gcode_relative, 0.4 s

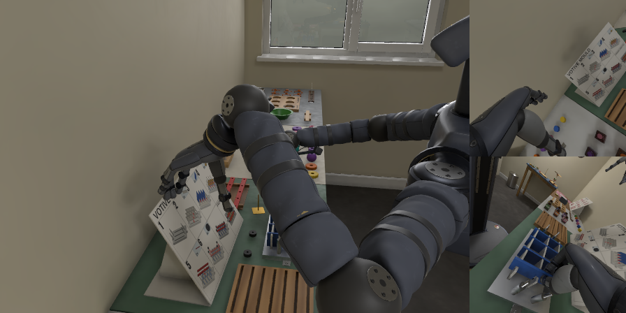R 527 -193 86, -6 10 -99, -31 95 11, 0, tips 15 38 125, 16 54 126, 7 43 70, -10 40 62, -22 40 57. L 450 399 426, 0 0 -100, -100 0 0, 96, tips 15 12 123, 21 -106 124, 4 -106 125, -13 -107 122, -28 -104 102. Base. Camera 42 937 813, 48 -78 -41, -85 -52 -1

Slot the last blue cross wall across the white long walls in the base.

T1 G91 G1 X1.6 Y0.4 Z-6.1 A-0.4 B1.4 C0.4 S0.0
